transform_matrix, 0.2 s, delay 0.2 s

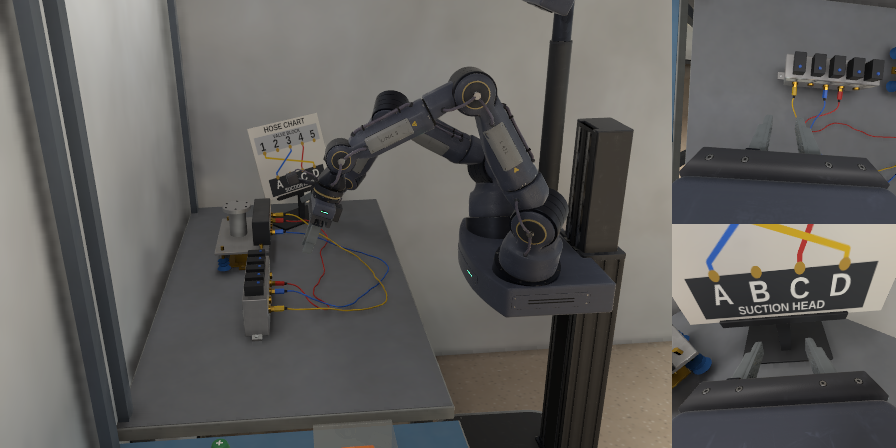R 576 -510 951, 57 -65 -51, -75 -66 0, 60. L 594 189 1085, 36 1 -93, 2 -100 0, 32. Base. Camera 590 1620 1715, -4 -93 -38, -100 5 -3
right matrix: 0.337 -0.750 0.569 0.576 -0.379 -0.662 -0.647 -0.510 0.862 0.002 -0.507 0.951; gripper: 0.060
left matrix: 0.932 0.018 0.361 0.594 0.017 -1.000 0.006 0.189 0.361 0.000 -0.932 1.085; gripper: 0.032
base: 0.000 0.000 0.000

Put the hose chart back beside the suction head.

right matrix: 0.332 -0.755 0.565 0.579 -0.375 -0.656 -0.656 -0.514 0.866 0.006 -0.501 0.948
left matrix: 0.932 0.017 0.361 0.595 0.017 -1.000 0.005 0.189 0.361 0.001 -0.933 1.085
